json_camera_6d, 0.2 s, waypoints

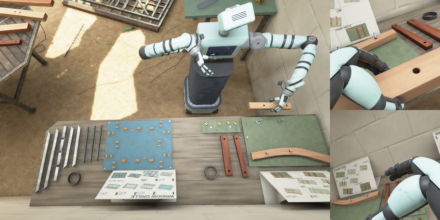R 266 -241 1005, 93 32 20, -24 91 -33, 81, tips 13 -10 103, 18 89 104, 3 90 105. L 697 -23 1209, -50 32 80, -1 -93 36, 40, tips 12 -10 105, 19 -62 105, 6 -62 106. Base. Camera 2136, -5 -36 -93
{"right": {"position": [0.266, -0.241, 1.005], "rotation": [0.288, -0.255, -0.923, -0.241, 0.913, -0.328], "gripper": 0.081, "thumb": [0.013, -0.010, 0.103], "index": [0.018, 0.089, 0.104], "middle": [0.003, 0.090, 0.105]}, "left": {"position": [0.697, -0.023, 1.209], "rotation": [-0.863, -0.173, -0.474, -0.013, -0.932, 0.363], "gripper": 0.040, "thumb": [0.012, -0.010, 0.105], "index": [0.019, -0.062, 0.105], "middle": [0.006, -0.062, 0.106]}, "base": [0.000, 0.000, 0.000]}

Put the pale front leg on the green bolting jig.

{"right": {"position": [0.266, -0.242, 1.005], "rotation": [0.288, -0.255, -0.923, -0.241, 0.913, -0.328], "gripper": 0.081, "thumb": [0.013, -0.010, 0.103], "index": [0.018, 0.089, 0.104], "middle": [0.003, 0.090, 0.105]}, "left": {"position": [0.697, -0.005, 1.204], "rotation": [-0.863, -0.173, -0.474, -0.013, -0.932, 0.363], "gripper": 0.024, "thumb": [0.014, -0.032, 0.101], "index": [0.019, -0.051, 0.103], "middle": [0.006, -0.052, 0.103]}, "base": [0.000, 0.000, 0.000]}
